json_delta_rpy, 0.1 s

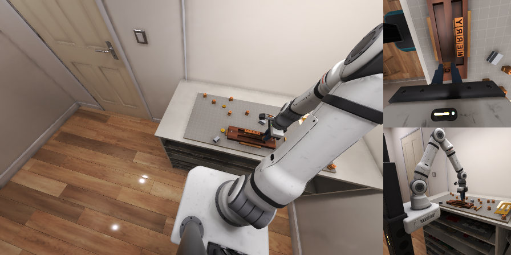R 427 -146 941, 0 1 -100, 100 -3 0, 18. Base. Camera -10 168 1574, 52 14 -84, 26 -97 0

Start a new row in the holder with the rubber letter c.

{"arm": {"position": {"x": -0.7, "y": -1.0, "z": -5.2}, "rotation": {"roll": -0.2, "pitch": -0.2, "yaw": 0.3}, "grip": 0.00}}
